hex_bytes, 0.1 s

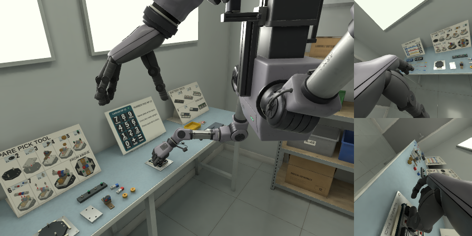R -137 735 1055, -40 91 12, -67 -20 -72, 9, tips 15 30 105, 22 64 109, 5 44 74, -11 40 66, -27 38 59. L -89 129 430, 0 100 0, 100 0 -4, 96, tips 15 12 123, 26 -105 124, 5 -106 125, -16 -106 122, -40 -102 103. Base. Camera 759, -1 39 92, 100 3 0

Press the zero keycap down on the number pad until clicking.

800800800800800800DFC800800800800800800800800800800800800800800800800800800800800800000800800800800800800800800800800800800800800800800800800
